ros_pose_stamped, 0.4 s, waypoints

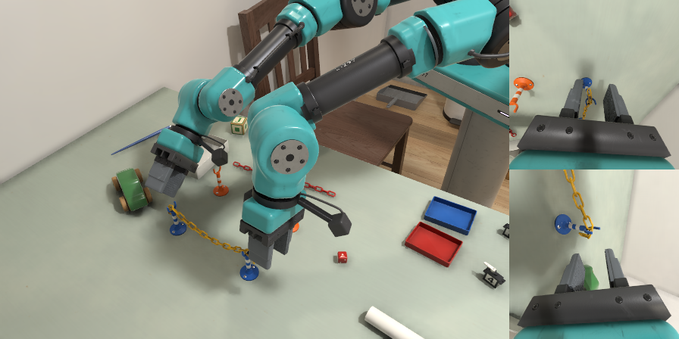R 983 -52 858, 73 36 -59, 49 33 81, 36. L 890 199 869, 22 9 -97, 90 36 24, 36. Camera 1076 560 1391, -33 -68 -65, -87 49 -7
right_pose: {position: {x: 0.9825, y: -0.0524, z: 0.8575}, orientation: {x: 0.438, y: 0.776, z: 0.376, w: 0.256}}
right_gripper: {position: 0.0356}
left_pose: {position: {x: 0.8903, y: 0.1995, z: 0.8690}, orientation: {x: 0.555, y: 0.823, z: 0.101, w: 0.068}}
left_gripper: {position: 0.0358}

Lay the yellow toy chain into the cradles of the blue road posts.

right_pose: {position: {x: 0.9527, y: -0.0705, z: 0.8897}, orientation: {x: 0.461, y: 0.819, z: 0.282, w: 0.193}}
left_pose: {position: {x: 0.8802, y: 0.2000, z: 0.9202}, orientation: {x: 0.555, y: 0.823, z: 0.101, w: 0.068}}
